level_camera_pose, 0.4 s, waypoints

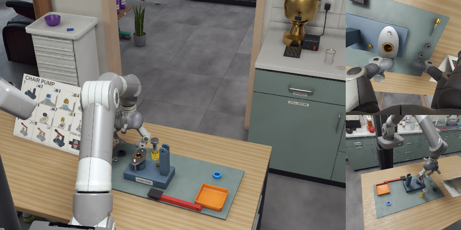R -184 1142 1498, -3 100 1, -98 -3 20, 40, tips 0 -33 157, 30 124 157, 0 30 160, -30 124 157. Camera 1285, 0 55 83, 100 1 0
R454786625497600501402497520040t500500500i500500500m500500500r500500500

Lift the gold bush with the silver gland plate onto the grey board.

R462788618500600500407500536040
